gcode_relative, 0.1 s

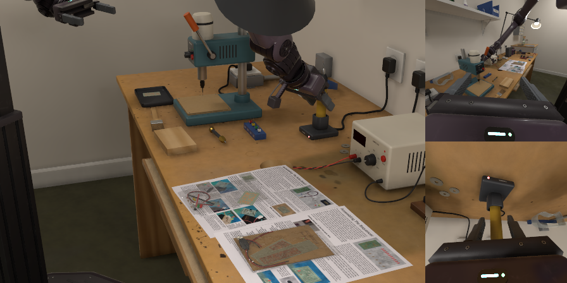R 472 -572 85, 67 -26 -70, 36 93 -1, 50. L 396 75 273, -17 -98 -7, -98 18 -11, 110. Camera -875 -1014 580, 80 45 -39, 48 -87 -2

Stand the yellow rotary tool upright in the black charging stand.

T1 G91 G1 X-6.9 Y2.5 Z6.7
